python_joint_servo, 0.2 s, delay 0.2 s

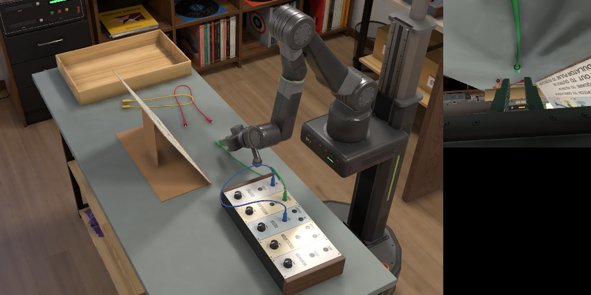R joints -3 50 120 -90 54 -12, 470 -156 904, 15 -80 -58, 98 19 0, 22. Torso joints 492. Base. Camera 1241 1157 2118, -39 -67 -63, -87 50 0
arm.servo_j([-0.059, 0.879, 2.091, -1.577, 0.944, -0.208])
arm.gripper.move(0.022)
torso.move(0.492)
base.move(0.000, 0.000, 0.000)

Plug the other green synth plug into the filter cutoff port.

arm.servo_j([0.016, 0.952, 2.051, -1.644, 0.947, -0.163])
